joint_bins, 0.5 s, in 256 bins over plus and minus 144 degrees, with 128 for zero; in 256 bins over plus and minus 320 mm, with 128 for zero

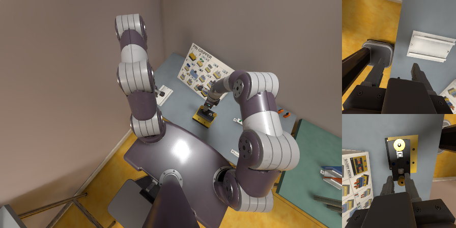R joints -33 41 32 78 1 28 116, 420 47 173, 0 1 -100, -99 -10 0, 28. L joints 44 35 32 114 -4 -2 50, 264 387 149, 1 0 -100, 100 0 1, 66. Torso joints 912. Base. Camera -11 37 913, 31 22 -92, 57 -82 0

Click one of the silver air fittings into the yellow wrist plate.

145 129 130 129 128 124 104 76 128 128 128 128 128 128 128 178 128 128 128 128
